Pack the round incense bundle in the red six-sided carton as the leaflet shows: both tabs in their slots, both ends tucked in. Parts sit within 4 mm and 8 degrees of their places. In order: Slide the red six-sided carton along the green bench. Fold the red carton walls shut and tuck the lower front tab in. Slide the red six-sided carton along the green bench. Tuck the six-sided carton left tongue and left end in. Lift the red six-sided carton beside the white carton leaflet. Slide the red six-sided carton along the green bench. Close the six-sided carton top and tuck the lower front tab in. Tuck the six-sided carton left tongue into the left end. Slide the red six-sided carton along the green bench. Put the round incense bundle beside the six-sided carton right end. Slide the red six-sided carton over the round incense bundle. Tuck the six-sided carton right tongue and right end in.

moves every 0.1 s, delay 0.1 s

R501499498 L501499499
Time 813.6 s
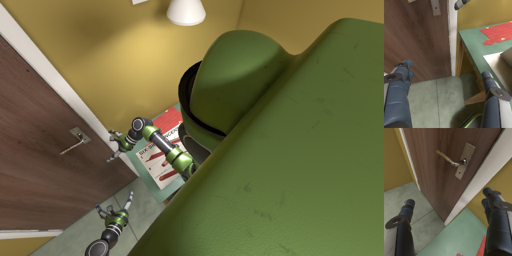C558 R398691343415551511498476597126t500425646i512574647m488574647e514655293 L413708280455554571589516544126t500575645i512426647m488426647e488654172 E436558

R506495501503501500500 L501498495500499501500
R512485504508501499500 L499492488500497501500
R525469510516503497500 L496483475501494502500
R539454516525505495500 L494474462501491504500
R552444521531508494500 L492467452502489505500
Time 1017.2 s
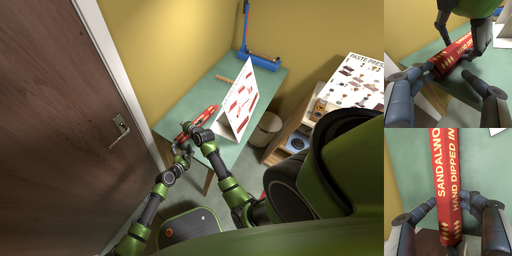C557 R494699375489590543571538440042t500470645i512529646m488530646e549656262 L487701354499528596597525494051t500534645i512465646m488467647e442656224 E480557

Li500505500
Li500506500
hold
Li500507500
Li500508500
hold
Li500508500
Li500509500
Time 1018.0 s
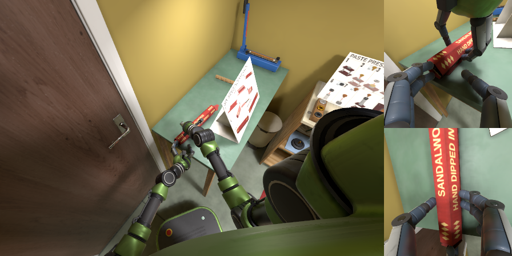C557 R494699375489590543571538440042t500470645i512529646m488530646e549656263 L487701354499528596597525494051t500534645i512465646m488467647e442656224 E480557

hold
R500501500 Li500509500
Li500509500
Li500509500
Li500510499
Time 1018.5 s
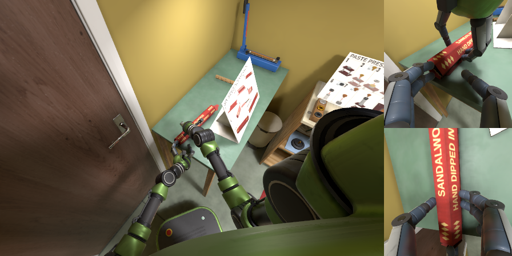C557 R494699375489589543571538440042t500470645i512529646m488530646e549656263 L487701354499528596597525494051t500534645i512466647m488467647e442656225 E480557

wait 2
Rt500513497i500491499m500489498
Rt500520494i500486497m500484496
Li500510499
Ri500486496m500484496
R500500500499500499500t500520494
R500500500498500498500i500486497
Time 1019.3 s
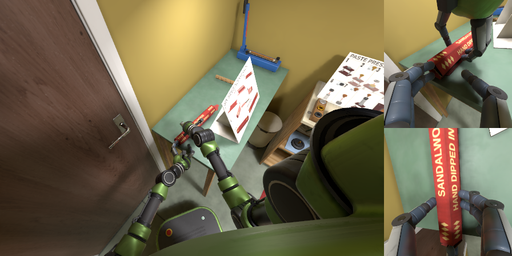C557 R494699375489590543571538440041t500471645i512528646m488530646e549656263 L487701354499527596597525494050t500534645i512466647m488467647e443656225 E480557

R500499500497500497500 Li500510498
R500499500496500496500
R501500500497500496500i500489498m500483496
R501500500
Li500510499
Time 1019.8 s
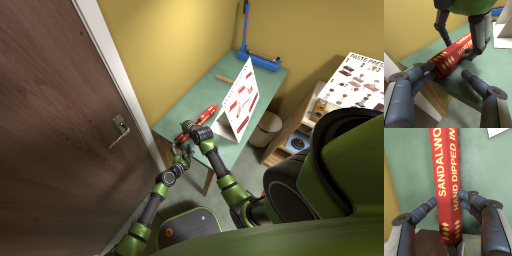C557 R494699375493591540572532439039t500472645i512526646m488530646e548656264 L487701354499528596597525494050t500534645i512467646m488467647e443656224 E480557

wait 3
Rt500510498i500494498m500491498
Rt500501500i500500501m500500501
Rt500498500i500502500m500501500
Rt500497500i500503500m500503500
Rt500497500i500504500m500504500
Rt500496500i500508500m500504500
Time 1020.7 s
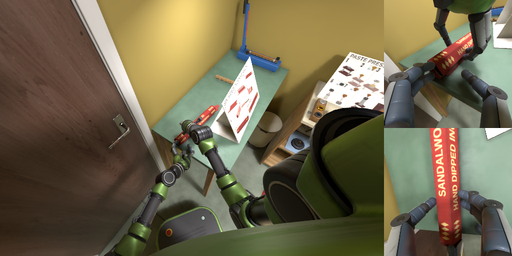C557 R494699375494592539572531438044t500469645i512527647m488532647e548656265 L487701355499528596597525494050t500534645i512467646m488467647e443656225 E480557

Rt500495500i500507500m500502500
hold
Rt500498501i500502500
Li500509499
R500500500500499503500
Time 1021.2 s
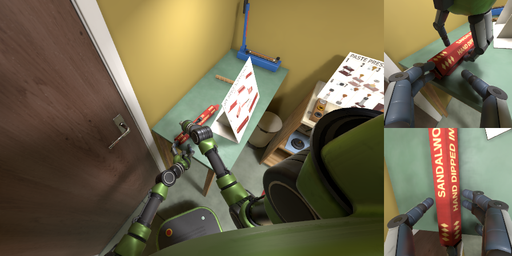C557 R494699375494592539572531438055t500463646i512535647m488535647e548656265 L487701354499528596597525494050t500534645i512467646m488467647e443656224 E480557

R501501500500498507500t500501500
R501502499501497511500
R502503499502496516500
R503504500502496517500
R503503500502497515500
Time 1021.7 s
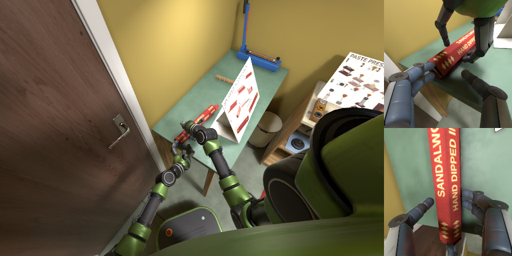C557 R494700375480590540570541442054t500464646i512535647m488535647e549656263 L487701354499528596597525494050t500534645i512467646m488467647e443656224 E480557

R502501501501498511500
hold
hold
hold
hold
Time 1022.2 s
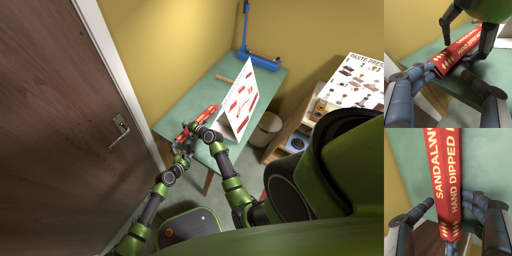C557 R494700375469586540566550444054t500464646i512535647m488535647e549656261 L487701354499528596597525494050t500534645i512467646m488467647e443656224 E480557

hold
Rt500509500i500492500m500491500
Rt500503500i500498500m500498500
Rt500509498i500493499m500493499
Rt500515495i500489497m500489497 Li500509500
Rt500519494i500485496m500485496
Rt500517495
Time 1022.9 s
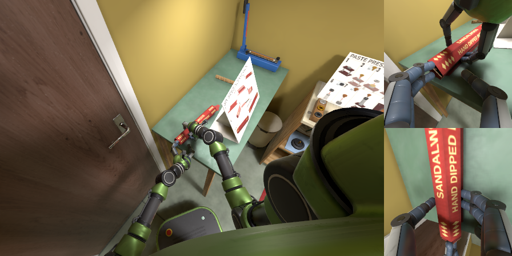C557 R494700375469586540566550444043t500470645i512530646m488530647e549656261 L487701354499528596597525494050t500534645i512467646m488467647e443656224 E480557

Rt500518495i500484497m500484497
hold
Li500508499
Rm500485496
R500500500500500499500
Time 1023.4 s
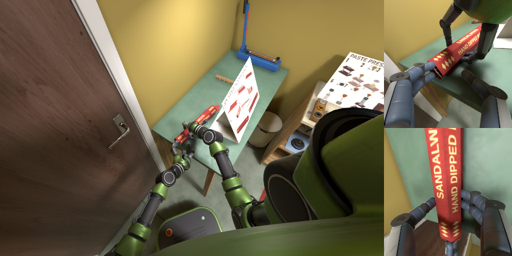C557 R494700375469586540566550444042t500471645i512530646m488529647e549656261 L487701354499528596597525494050t500534645i512467647m488467647e443656224 E480557

R500500500499500498500
R500499500498500497500
R501499500497500496500
R501499500497500497500 Li500508498
hold
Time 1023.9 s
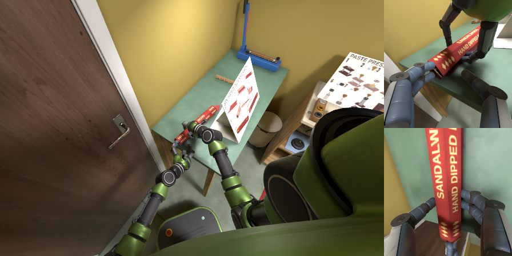C557 R494700375472588538567546442042t500471645i512530647m488529647e549656262 L487701354499528596597525494050t500534645i512467647m488467647e443656224 E480557

hold
Li500508499
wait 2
R500499499499500498500
R500499499498500498500
R500499500498500497500
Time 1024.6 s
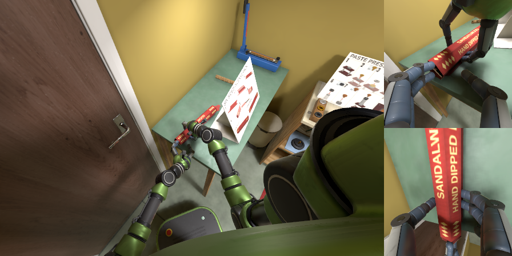C557 R495700375473589537567545442042t500471645i512530647m488529647e549656262 L487701354499528596597525494050t500534645i512467646m488467647e443656224 E480557

R500500500498500497500 Li500508500
hold
hold
R501500499
hold
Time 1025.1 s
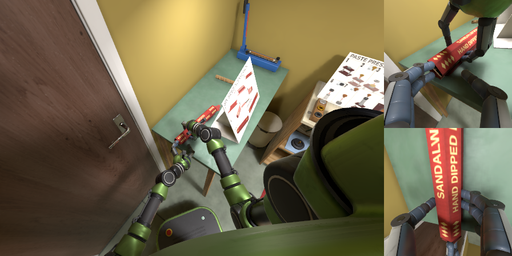C557 R494700375475590536568543441042t500471644i512530647m488529647e548656263 L487701354499528596597525494050t500534645i512467646m488467647e443656224 E480557

hold
R501500499499499499500
hold
R502500499
R502500498
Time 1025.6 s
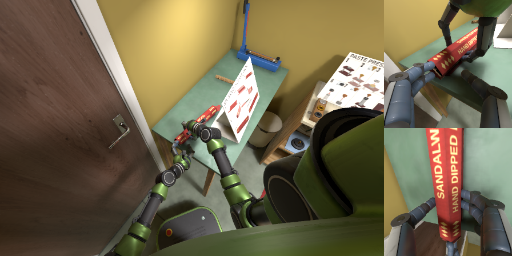C557 R494700375475590536569543441042t500471645i512530647m488529647e548656263 L487701354499528596597525494050t500534645i512467647m488467647e443656224 E480557

R502500498499500499500
hold
hold
hold
R500501500500499500500
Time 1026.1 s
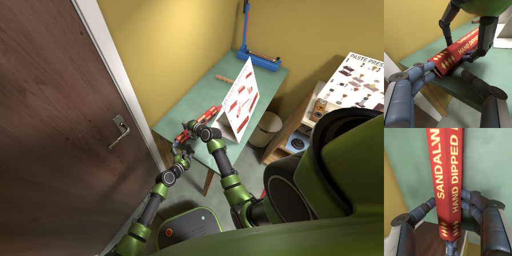C557 R495700375475590535568542440042t500471645i512530647m488529647e548656263 L487701354499528596597525494050t500534645i512467647m488467647e443656224 E480557

R500501500502499502500
R500501500504499504500i500483495
R500501499505499505500
R500501499505499506500
R501501499504500505500
